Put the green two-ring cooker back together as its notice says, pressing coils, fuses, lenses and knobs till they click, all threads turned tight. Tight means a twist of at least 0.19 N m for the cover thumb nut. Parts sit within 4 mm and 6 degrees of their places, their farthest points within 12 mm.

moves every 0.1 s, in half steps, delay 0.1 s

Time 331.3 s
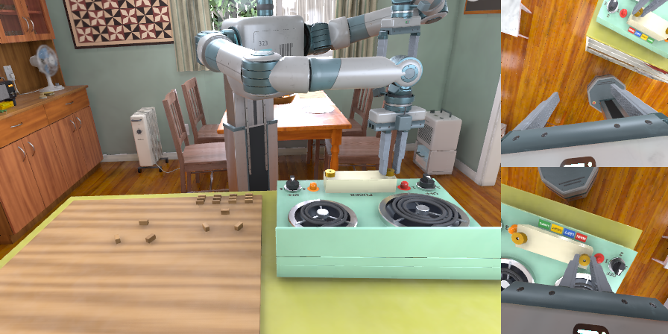C524 R590604455499600500600501492026e505534464 L620552535500600500412500453128e672500599

R496498501498630500500e503518505
R496498501500628500500
R496498501500604500500
R496498501500574500500
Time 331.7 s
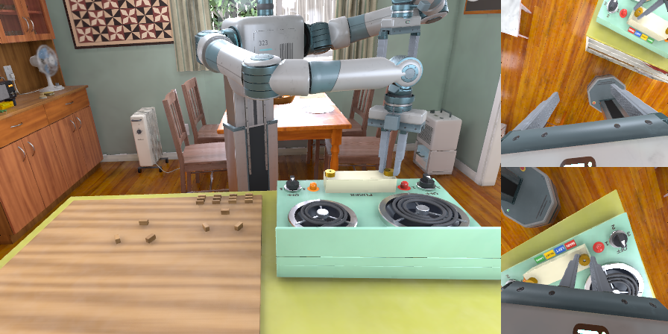C524 R590604455499600500568501426026e506537464 L620552535500600500412500453128e672500599

R496498501498554500500
R496498501498546500500
R496498501498544500500
R496498501500548500500
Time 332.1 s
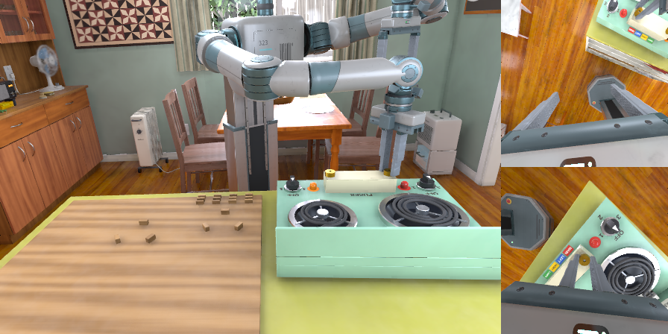C524 R590604455499600500542500409026e506537464 L620552535500600500412500453128e672500599

R496498501498572498500
R496498501498602498500
R496498501498622500500
R496498501498630500500
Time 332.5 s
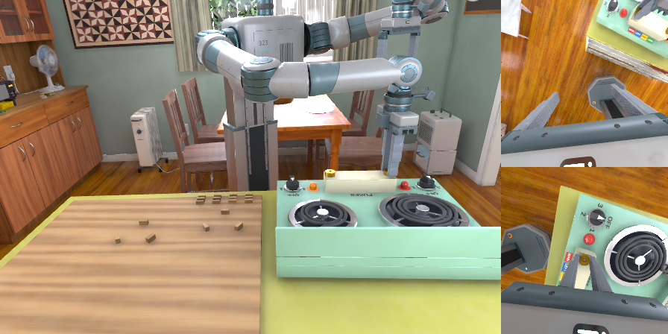C524 R590604455500600500489500401026e505538464 L620552535500600500412500453128e672500599

R496498501498632500500
R496498501498628500500
R496498501500602500500
R496498501500574500500
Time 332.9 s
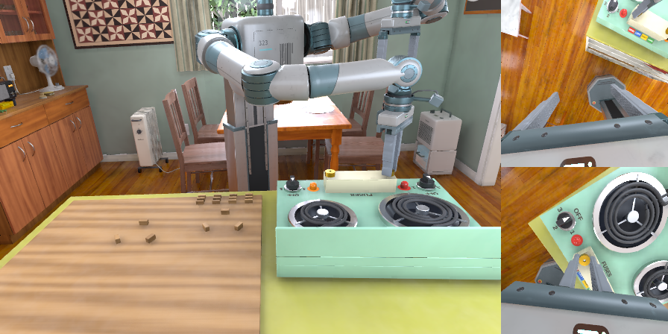C524 R590604455499600500424500435027e505540465 L620552535500600500412500453128e672500599

R496498501500554500500
R498498500500488500500
R498498500
hold
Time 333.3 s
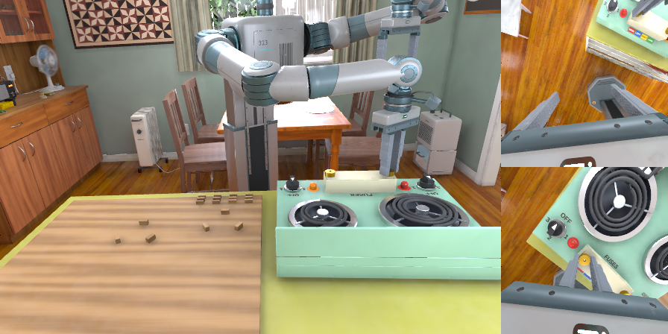C524 R590604455499600501419500441027e506540465 L619552535500600500412500453128e672500599

hold
hold
R496498501498512500500
R496498501498522500500
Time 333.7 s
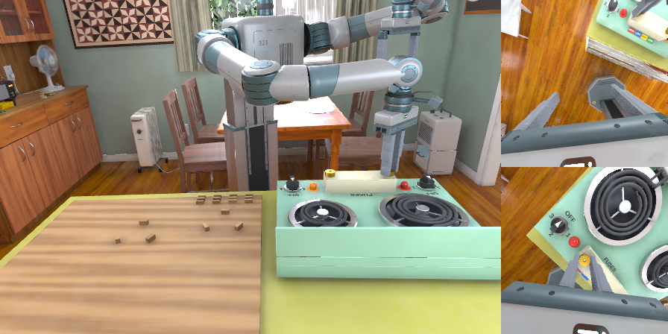C524 R590604455499600500420500440027e506540465 L619552535500600500412500453128e672500599

R496498501500522500500
hold
R498498502500506500500
hold
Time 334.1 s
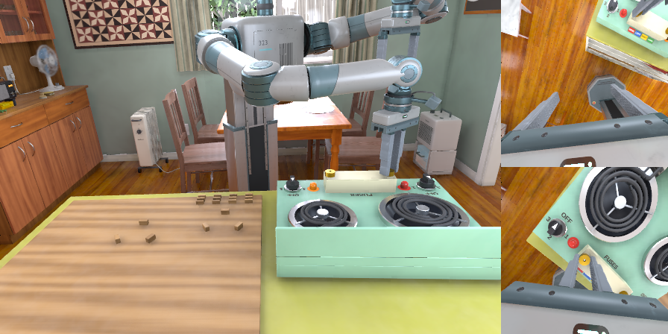C524 R590604455499600501415500447027e506540465 L620552535500600500412500453128e672500599

hold
R496498501500512500490
R496498501500520500500
R496498499500518500500
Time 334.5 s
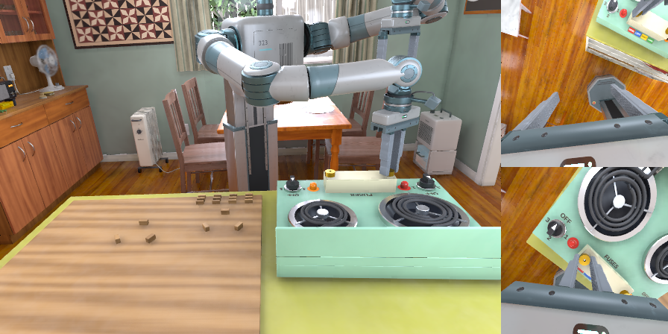C524 R590604455499600500413500451026e505541465 L620552535500600500412500453128e672500599

hold
hold
hold
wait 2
R496498501500502500515
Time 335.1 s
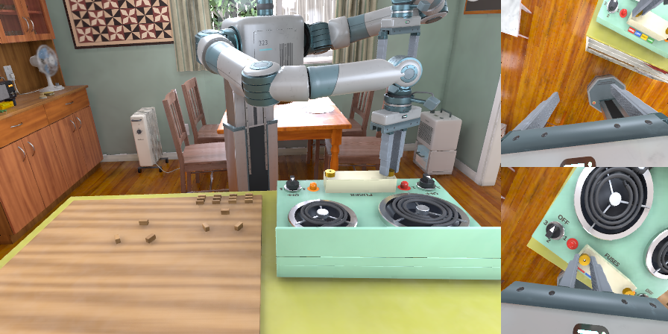C524 R590604455499600501411500455026e506541465 L620552535500600500412500453128e672500599

hold
R498498502
hold
hold
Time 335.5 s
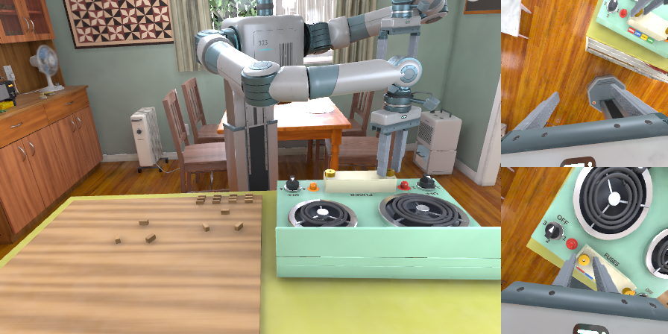C524 R590604455499600501411500455041e506541465 L619552535500600500412500453128e672500599

R498496502
R496492501
R495484503
R488472508
